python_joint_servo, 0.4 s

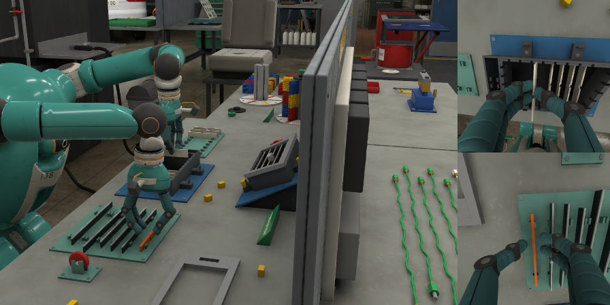R joints 118 77 -88 77 -75 90 25, 580 -363 42, -5 -1 -100, -100 1 5, 19, tips 0 -19 145, 12 17 147, -12 17 147. L joints 128 42 -78 88 -76 98 -16, 503 24 88, -1 10 -99, -1 -99 -10, 0, tips 0 7 144, 12 -6 146, -12 -6 147. Torso joints 371. Base. Camera 972 -1312 554, -21 92 -32, 97 22 0
right.servo_j([2.068, 1.351, -1.537, 1.347, -1.309, 1.573, 0.443])
right.gripper.move(0.019)
right.move_thumb(0.000, -0.019, 0.145)
right.move_index(0.012, 0.017, 0.147)
right.move_middle(-0.012, 0.017, 0.147)
left.servo_j([2.238, 0.731, -1.356, 1.537, -1.335, 1.713, -0.277])
left.gripper.move(0.000)
left.move_thumb(0.000, 0.007, 0.144)
left.move_index(0.012, -0.006, 0.146)
left.move_middle(-0.012, -0.006, 0.147)
torso.move(0.371)
base.move(0.000, 0.000, 0.000)

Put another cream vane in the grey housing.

right.servo_j([2.067, 1.352, -1.537, 1.346, -1.308, 1.572, 0.442])
right.move_index(0.012, 0.018, 0.147)
right.move_middle(-0.012, 0.018, 0.147)
left.servo_j([2.240, 0.695, -1.360, 1.512, -1.347, 1.706, -0.267])
left.move_thumb(0.000, -0.015, 0.131)
left.move_index(0.012, 0.013, 0.137)
left.move_middle(-0.012, 0.015, 0.136)
